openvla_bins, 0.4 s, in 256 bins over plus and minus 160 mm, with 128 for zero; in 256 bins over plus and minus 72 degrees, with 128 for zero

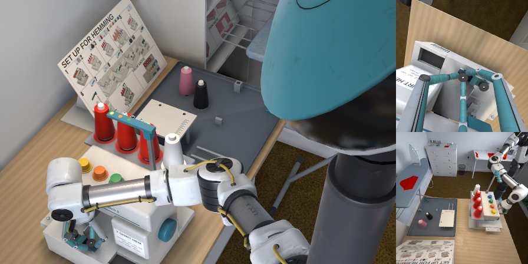R -279 290 1612, 9 64 77, -82 -39 42, 18, tips 0 -14 198, 19 5 199, -8 9 199. Base. Camera 2243, 0 -69 -72

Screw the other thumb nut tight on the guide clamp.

127 128 128 129 137 139 48 128 128 128 126 130 127 127 126 128 128 128 128
